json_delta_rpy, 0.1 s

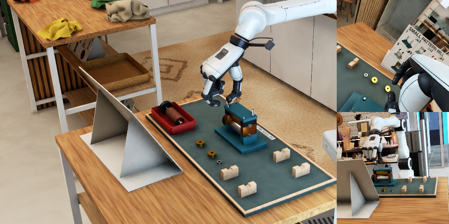R 629 132 166, -1 0 -100, 95 30 -1, 10, tips 24 44 155, 25 89 157, 9 63 101, -14 57 90, -31 56 80. Camera 970 1722 994, -9 -88 -46, -99 14 -8

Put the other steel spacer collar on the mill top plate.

{"arm": {"position": {"x": 8.8, "y": 21.5, "z": -5.5}, "middle": {"middle_x": -0.5, "middle_y": 1.1, "middle_z": -0.5}, "ring": {"ring_x": 0.1, "ring_y": 0.1, "ring_z": 1.5}, "little": {"little_x": 0.5, "little_y": 0.0, "little_z": 1.0}}}
